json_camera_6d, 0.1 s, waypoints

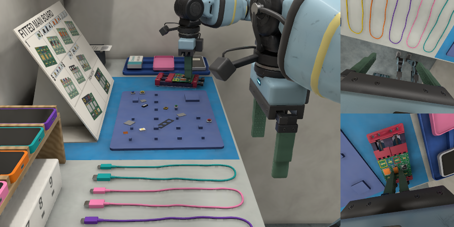R 59 -131 1227, 1 91 42, 20 -41 89, 10. L 149 52 575, 0 91 41, -4 -41 91, 110. Base. Camera 426, 0 -91 -41
{"right": {"position": [0.059, -0.131, 1.227], "rotation": [-0.979, -0.073, 0.188, 0.202, -0.410, 0.890], "gripper": 0.010}, "left": {"position": [0.149, 0.052, 0.575], "rotation": [-0.999, 0.016, -0.034, -0.037, -0.413, 0.910], "gripper": 0.110}, "base": [0.000, 0.000, 0.000]}

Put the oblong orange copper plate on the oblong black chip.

{"right": {"position": [0.059, -0.129, 1.227], "rotation": [-0.982, -0.068, 0.178, 0.190, -0.410, 0.892], "gripper": 0.008}, "left": {"position": [0.149, 0.052, 0.575], "rotation": [-0.999, 0.016, -0.034, -0.037, -0.413, 0.910], "gripper": 0.110}, "base": [0.000, 0.000, 0.000]}
